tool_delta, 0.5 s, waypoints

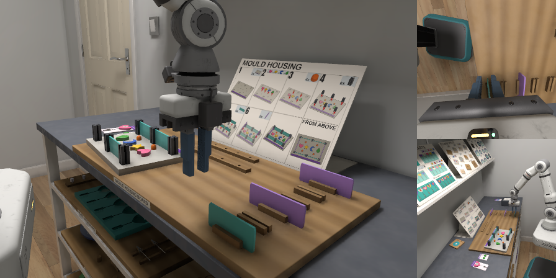R -17 194 489, 0 100 0, 77 0 64, 20. Camera 305, 1 29 96, 100 -2 0

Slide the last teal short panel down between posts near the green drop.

R418501516501499498500
